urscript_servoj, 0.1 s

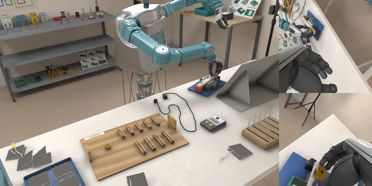R joints 74 25 -78 80 78 -53 -11, 539 -32 73, 0 1 -100, 47 88 1, 34, tips 15 22 124, 24 71 125, 6 71 125. L joints 122 75 -105 107 102 -63 -78, 496 368 271, 61 29 -73, 0 93 36, 22, tips 15 -28 124, 24 -65 125, 7 -66 125. Torso joints 389. Base. Camera 872 -1502 785, -46 74 -50, 87 50 -6
servoj([1.2883, 0.4288, -1.3569, 1.3949, 1.3656, -0.9306, -0.1894]) # right
rq_move(166) # right
set_thumb([0.015, 0.022, 0.124]) # right
set_index([0.024, 0.071, 0.125]) # right
set_middle([0.006, 0.071, 0.125]) # right
servoj([2.1319, 1.3152, -1.8377, 1.8661, 1.7781, -1.1016, -1.3610]) # left
rq_move(196) # left
set_thumb([0.015, -0.028, 0.124]) # left
set_index([0.024, -0.065, 0.125]) # left
set_middle([0.007, -0.066, 0.125]) # left
set_torso([0.389])
set_base([0.000, 0.000, 0.0000])

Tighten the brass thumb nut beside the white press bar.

servoj([1.3077, 0.4276, -1.3780, 1.3791, 1.4169, -0.9234, -0.2442]) # right
rq_move(165) # right
set_thumb([0.015, 0.023, 0.125]) # right
set_index([0.024, 0.071, 0.126]) # right
servoj([2.1349, 1.3151, -1.8358, 1.8659, 1.7795, -1.1051, -1.3606]) # left
rq_move(197) # left
set_thumb([0.015, -0.029, 0.124]) # left
set_middle([0.007, -0.065, 0.125]) # left
set_torso([0.388])
set_base([0.000, 0.000, -0.0001])
